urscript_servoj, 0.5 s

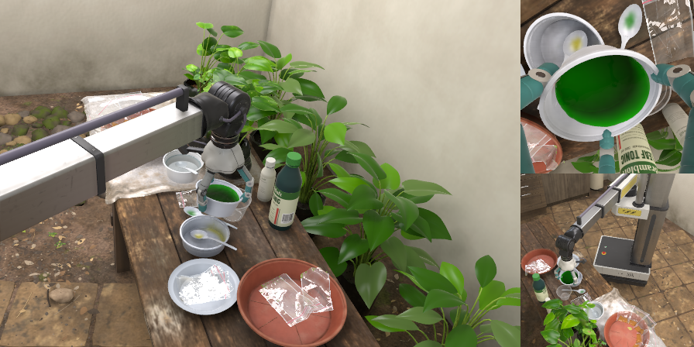R joints -73 208 208 1 -88 -5, 295 830 791, 0 4 -100, 20 98 4, 100, tips 0 -60 146, 49 28 146, -49 28 146. Torso joints 557. Camera 658 -36 1551, -24 77 -59, 91 39 14
servoj([-1.2803, 0.208, 0.208, 0.0098, -1.5336, -0.0934])
rq_move(76)
set_thumb([0.000, -0.060, 0.146])
set_index([0.049, 0.028, 0.146])
set_middle([-0.049, 0.028, 0.146])
set_torso([0.557])

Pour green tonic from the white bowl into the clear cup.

servoj([-1.2861, 0.226, 0.226, 0.0017, -1.5934, -0.0870])
rq_move(103)
set_thumb([0.000, -0.049, 0.146])
set_index([0.034, 0.020, 0.145])
set_middle([-0.034, 0.020, 0.145])
